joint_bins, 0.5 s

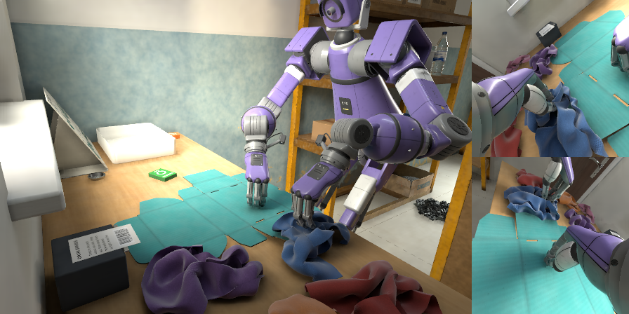R joints 75 -2 -53 66 39 -58 -8, 560 143 756, 1 2 -100, 58 82 3, 0, tips 13 46 123, 21 49 125, 4 49 124, -13 51 122. L joints 56 48 -25 93 41 -64 20, 577 325 797, 0 0 -100, -100 1 0, 0, tips 15 -40 125, 20 -54 126, 3 -51 125, -12 -47 122. Torso joints 385. Base. Camera 1047 738 1155, -53 -78 -33, -83 55 2

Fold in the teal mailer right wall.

128 127 128 127 128 129 128 0 128 128 128 128 128 128 128 128 128 128 128 128 123 129 129 129 127 132 129 0 128 128 128 128 128 128 128 128 128 128 128 128 128 128 128 128
